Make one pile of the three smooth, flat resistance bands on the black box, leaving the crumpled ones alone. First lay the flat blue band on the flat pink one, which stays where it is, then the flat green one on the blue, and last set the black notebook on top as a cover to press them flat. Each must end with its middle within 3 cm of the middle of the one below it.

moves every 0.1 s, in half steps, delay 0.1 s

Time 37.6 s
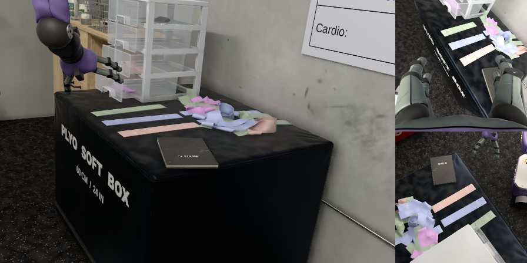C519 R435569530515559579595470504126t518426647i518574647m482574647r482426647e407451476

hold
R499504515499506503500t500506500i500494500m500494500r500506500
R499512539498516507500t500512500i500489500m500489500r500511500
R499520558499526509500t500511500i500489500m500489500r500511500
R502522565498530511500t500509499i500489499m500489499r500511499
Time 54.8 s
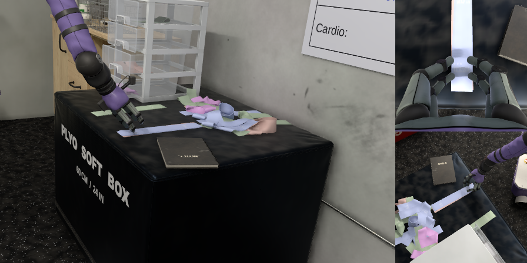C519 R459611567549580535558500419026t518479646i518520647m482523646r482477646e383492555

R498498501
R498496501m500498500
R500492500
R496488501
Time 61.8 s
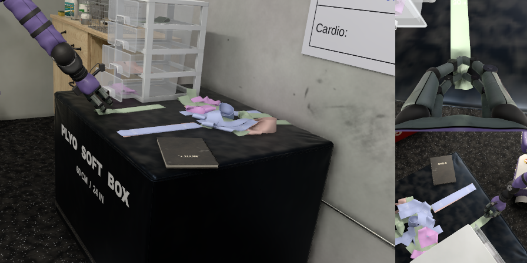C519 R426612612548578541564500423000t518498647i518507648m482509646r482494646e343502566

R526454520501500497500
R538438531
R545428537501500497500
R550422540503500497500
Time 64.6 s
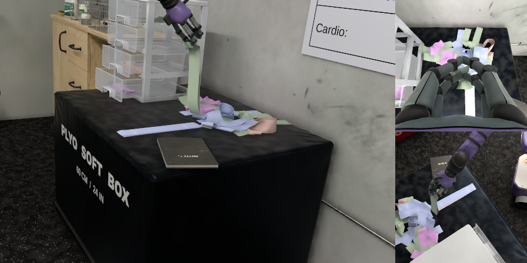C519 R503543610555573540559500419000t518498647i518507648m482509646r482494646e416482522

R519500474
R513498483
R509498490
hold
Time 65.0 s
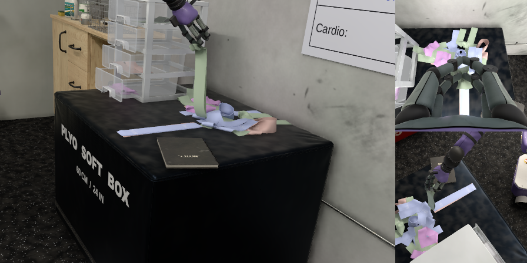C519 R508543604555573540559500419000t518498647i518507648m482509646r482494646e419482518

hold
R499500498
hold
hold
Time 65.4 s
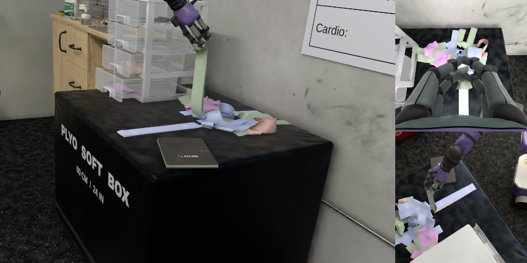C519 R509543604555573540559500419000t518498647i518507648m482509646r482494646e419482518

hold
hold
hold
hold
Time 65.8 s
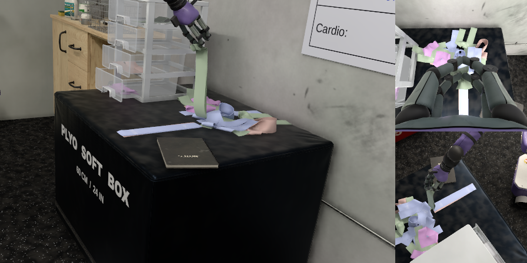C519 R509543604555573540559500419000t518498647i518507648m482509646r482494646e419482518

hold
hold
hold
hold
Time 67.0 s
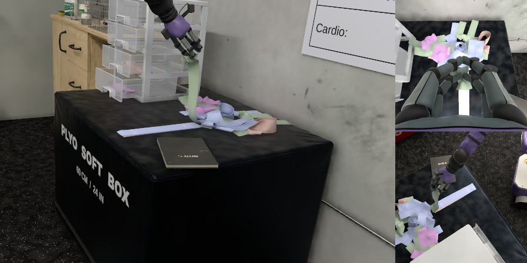C519 R501555599555573540559500419000t518498647i518507648m482509646r482494646e415476518

R443566452499500503500
R444566454497500503500
R440566457497500503500
R440566457497502503500e445506562
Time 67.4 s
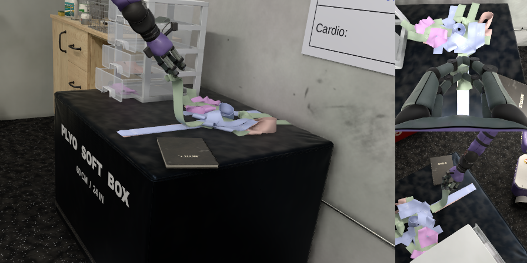C519 R490568590554574539559500419000t518498647i518507648m482509646r482494646e405469525

R441568459497502503500e454516556
R447570457497500503500e462524554
R446570462497500503500
R447572464497500503500
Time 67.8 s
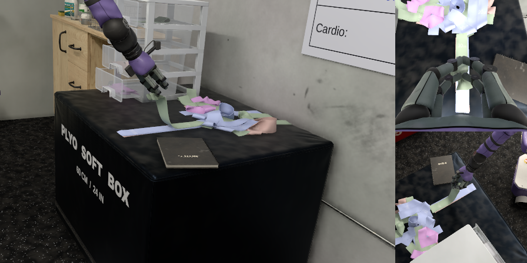C519 R476585579552576538558500419000t518498647i518507648m482509646r482494646e394472537

R451570464497500503500
R456566467497500503500
R462558471497500503500
R469550477e482542532
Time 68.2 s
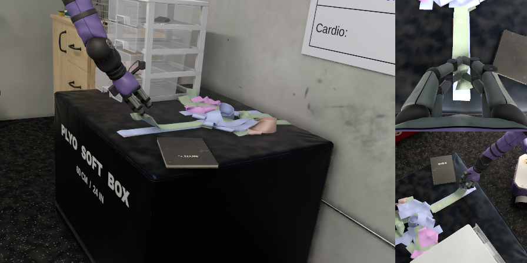C519 R465601571550578536559500419000t518498647i518507648m482509646r482494646e389481547

R478540485499500503500e483540529
R483530489e491528518
R491516493
hold
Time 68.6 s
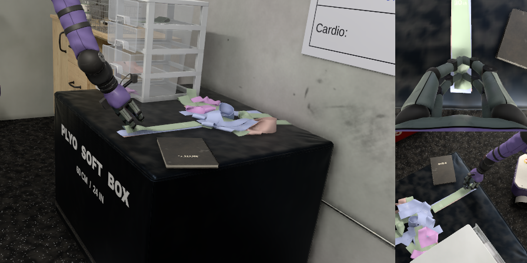C519 R460610567549580535558500419000t518498647i518507648m482509646r482494646e386489552

R500500500
R499498503
R499498503
hold
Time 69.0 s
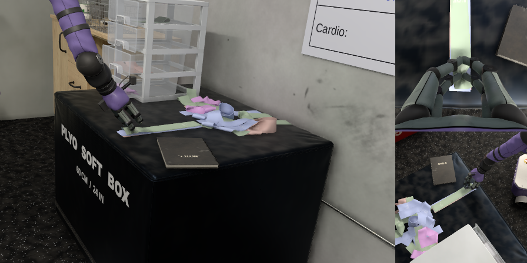C519 R460611566549580535558500419000t518498647i518507648m482509646r482494646e386490553

hold
hold
hold
hold
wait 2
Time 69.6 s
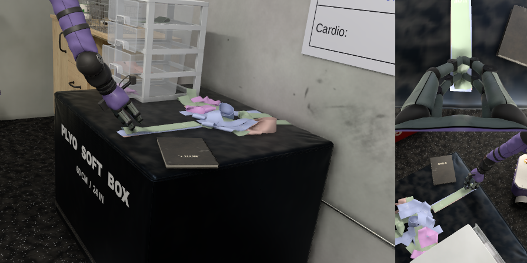C519 R459611567549580536559500419000t518498647i518507648m482509646r482494646e386490553

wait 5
Rt500532476i500453460m500457467r500542466
Rt500513493i500471483m500475488r500524487
Rt500468507i500521505m500523507r500475507
Rt500435503i500563501m500559503r500437503
Rt500435500i500568499m500569498r500428498
Rt500456493m500551493r500447493
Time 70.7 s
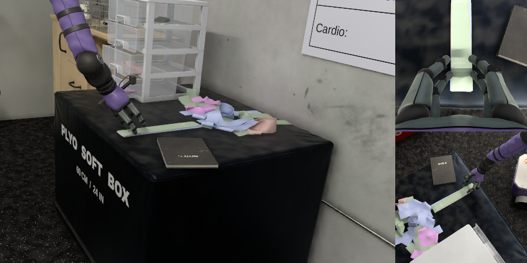C519 R459611567549580536559500419068t518455654i518539654m482541653r482459654e386490553

Rt500482494m500521494r500480493
Ri500507497m500504498r500497498
hold
hold
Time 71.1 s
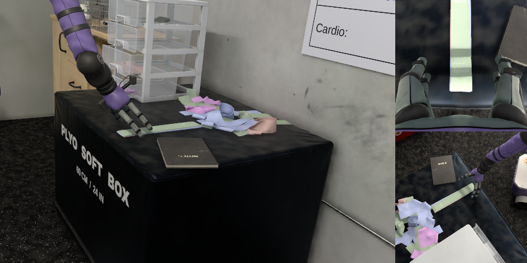C519 R460611567549580536559500419126t518426647i518573647m482575646r482426646e386490553

R499498498
Rt500501500
R501498497
R502496499
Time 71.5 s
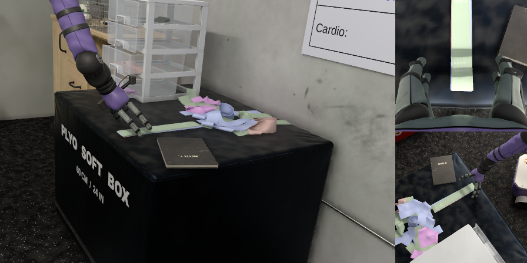C519 R459611567549580536559500419126t518426646i518574647m482574646r482426646e386490553

R502494499
R500490500
R499484498498498501500
R506474494492488503500
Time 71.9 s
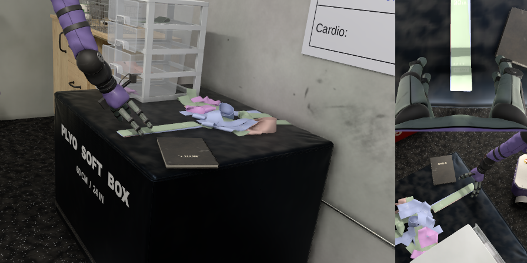C519 R460609567549580535558500419126t518426646i518574647m482574646r482426646e386488552

R517464488487476505500
R536458475484472508500
R549460464484470508500
R546474467484470508500
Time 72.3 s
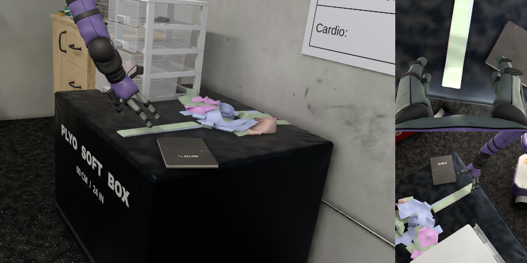C519 R465601562540585535572495431126t518426646i518574647m482574646r482426646e394479543

R534488477484470508500
R533494480483468506500
R536496475483468506500
R540500469482468509500
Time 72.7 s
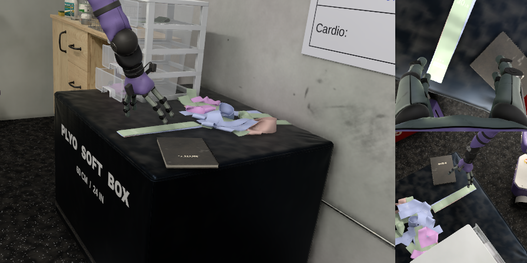C519 R473599557528591532586491450126t518426646i518574647m482574646r482426646e406475528

R543500466482468509500
R547500464481470507500
R547498464481470507500
R547500466483470506500
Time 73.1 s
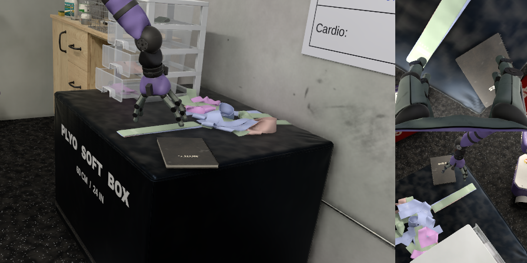C519 R483599549516596523596490474126t518426646i518574647m482574646r482426646e410482530

R547500464483470506500
R547500464483470506500
R547498466483470506500
R548498468483470506500
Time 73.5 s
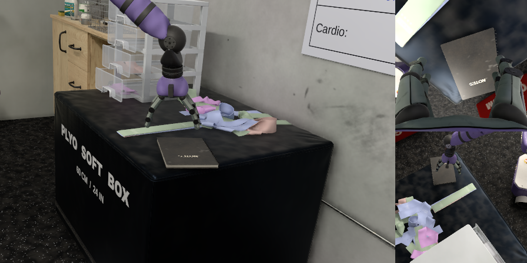C519 R494599541507599513600493498126t518426646i518574647m482574646r482426646e417493528

R546500469484470508500
R539500472485476505500
R531500479489482504500
R516500490494490502500
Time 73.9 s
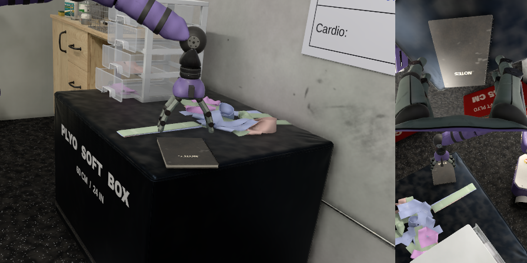C519 R503599535501600501598499519126t518426646i518574647m482574646r482426646e425505522

R505500496500496500500
hold
hold
Rt500499500
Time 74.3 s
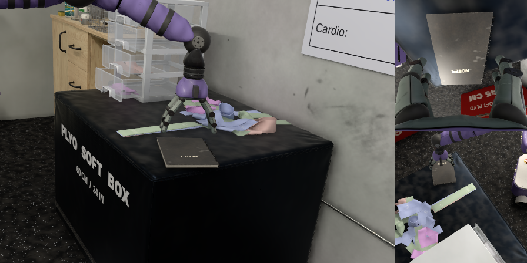C519 R504599534500600500598500522126t518426646i518574647m482574646r482426646e427509520

Rt500495498i500505498m500504498r500496498
Rt500486492i500514492m500514493r500486493
Rt500479485i500523486m500523486r500477486
Rt500478483i500524484m500524484r500476484
R500500500
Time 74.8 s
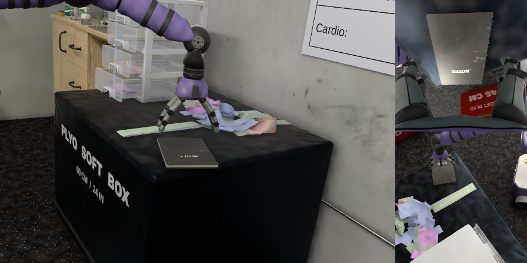C519 R504599534500600500598500522126t518414639i518585641m482586641r482414641e427509520

hold
Ri500503497
hold
R500504500t500503502i500497502m500497502r500503502
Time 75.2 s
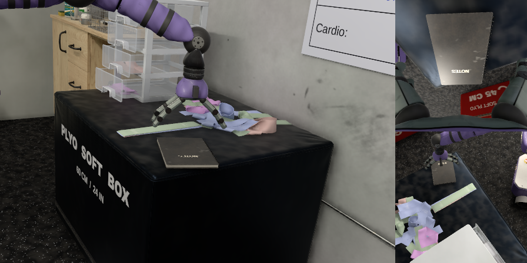C519 R504599534500600500598500522126t518399627i518602629m482602629r482398629e427509520

R500522500t500505504i500495503m500494503r500505503
R502544499i500494504m500494504r500506504
R503558497t500501500i500499500m500499500r500501500
R503560497t500506504i500491506m500491506r500509506
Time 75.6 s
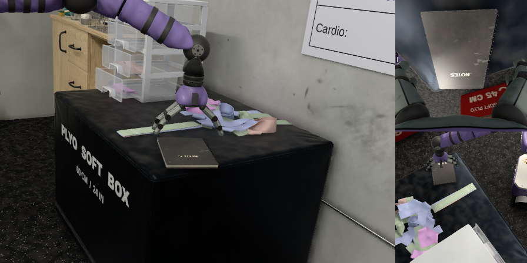C519 R505606534500600500598500522126t518404631i518597632m482596633r482403632e428513520

R502550499t500502502i500498501m500499501r500502501
R500540500t500504503i500493505m500493505r500507505
R500532500t500499500i500502499m500503498r500498499
R500524500
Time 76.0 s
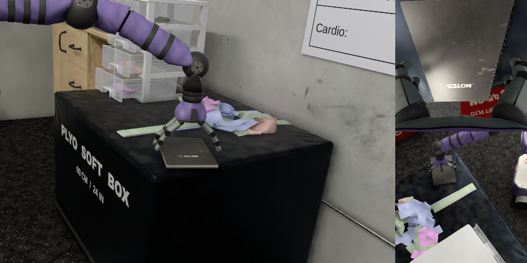C519 R505616533500600500598500522126t518407633i518592635m482592636r482408635e429522517

R498514501r500497497
Ri500501498
R500500500r500499499
hold
hold
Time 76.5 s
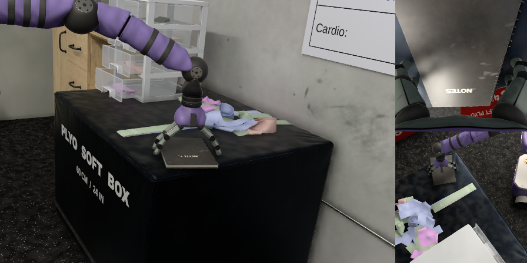C519 R505619534500600500598500522126t518406633i518594634m482594634r482406634e430525517

Rt500503503i500497502m500498501r500504502
Rt500506504i500494504m500496502r500505503
Rt500506504r500505503
Rt500506504i500495504m500496503r500505504
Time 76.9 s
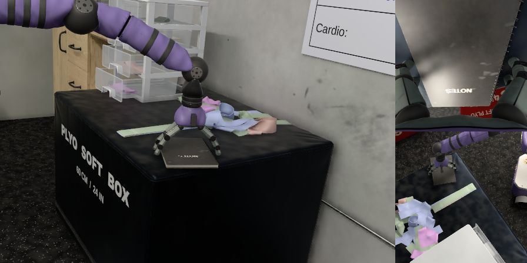C519 R505619534500600500598500522126t518409636i518590636m482592635r482409635e430525517

Rt500503503i500496503m500495504r500505504
Rt500503503m500495504r500505504
Rt500504503i500495504m500494504r500506504
Rt500506504i500495504m500493504r500507504
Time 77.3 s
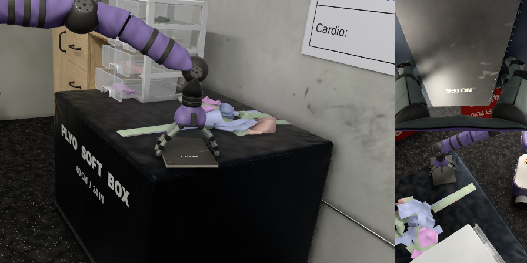C519 R505619534500600500598500522126t518413639i518587639m482588638r482412638e430525517

Rt500506504i500494504m500493504r500502501
Rt500501500i500496502m500497502
Rt500514506i500476509m500479508r500522509
Rt500529509i500454511m500457511r500545512
Rt500542510i500436508m500439508r500564509
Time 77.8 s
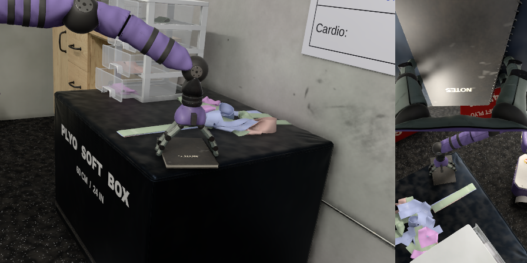C519 R505618534500600500598500522126t518414640i518585640m482585640r482414639e430524517

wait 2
R500502500m500441508r500562508
R500500500
R500494500
R500486500500502500500
R500464500500510500500
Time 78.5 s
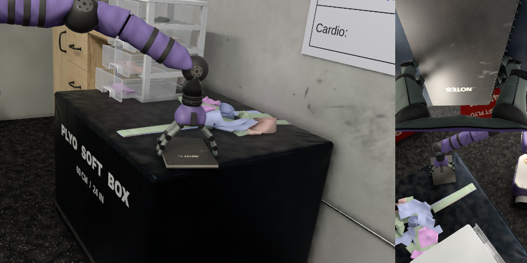C519 R505618533500600500598500522126t518417641i518583641m482583641r482417640e430524517

R498448505500518500500e491464518
R489446523500522500500
R482456538500526500500
R480472541498530501500
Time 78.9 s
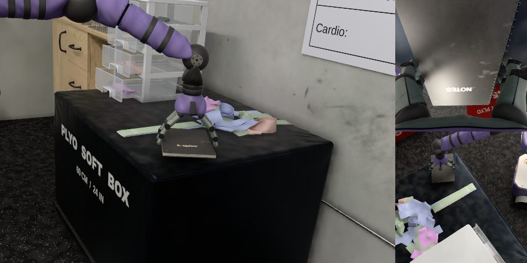C519 R504609536500600500599500510126t518417641i518583641m482582641r482417640e427517521

R482488538498534501500
R481496547500534500500
R474496558500534500500
R471498563500534500500
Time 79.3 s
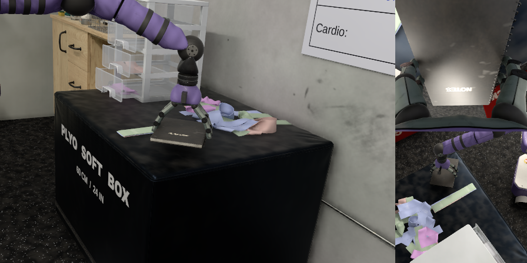C519 R500606545500600500599500485126t518417641i518583641m482582641r482417640e424515527

R471498563500532500500
R472498565500532500500
R472498565500534500500
R471498563500534500500
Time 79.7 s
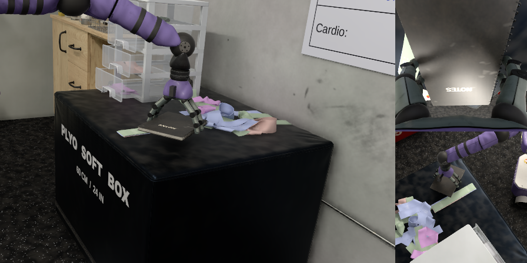C519 R493606559500600500592500460126t518417641i518583641m482582641r482417640e419516533

R471496563500532500500
R473496556500534500500
R477498548502534499500
R484498538502530499500
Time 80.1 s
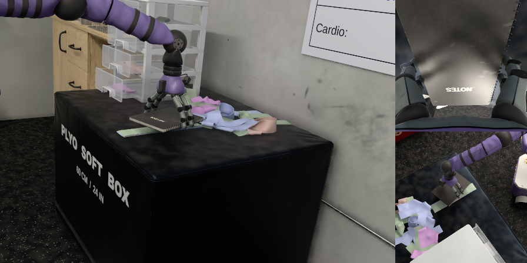C519 R487606571500600500580500440126t518417641i518583641m482582641r482417640e415520538

R487502530500526500500
R488510527500518500500
R488518527500510500500
R491528518500510500500
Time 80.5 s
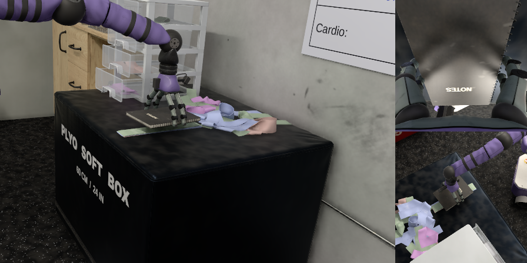C519 R483607580500600500564500423126t518417641i518583641m482582641r482417640e414524539

R497536503500510500500
R500532500
R500524500502502499500
R502512499
